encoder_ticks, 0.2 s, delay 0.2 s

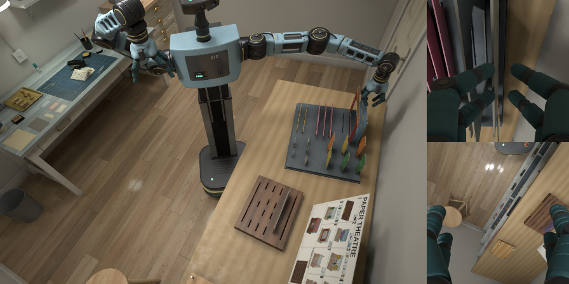R joints -21 146 64 81 -37 115 136, 367 -184 630, 0 0 -100, 0 100 0, 112, tips 19 -66 131, 19 66 131, -19 66 131, -19 -66 131. L joints 87 91 -98 43 -82 83 19, 276 756 218, 0 0 -100, 39 92 0, 16, tips 19 21 131, 19 -11 131, -19 -11 131, -19 21 131. Torso joints 831. Base. Camera 1119 43 1162, -61 -6 -79, 8 99 -13
1809,3713,2776,2970,1625,3357,3597,112,19,-66,131,19,66,131,-19,66,131,-19,-66,131,3042,3080,932,2539,1113,2988,2263,16,19,21,131,19,-11,131,-19,-11,131,-19,21,131,831,0,0,2048

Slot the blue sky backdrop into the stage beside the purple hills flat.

1808,3714,2776,2969,1624,3357,3597,112,19,-66,131,19,66,131,-19,66,131,-19,-66,131,3027,3104,921,2594,1124,2964,2299,16,19,21,131,19,-11,131,-19,-11,131,-19,20,131,831,0,0,2048
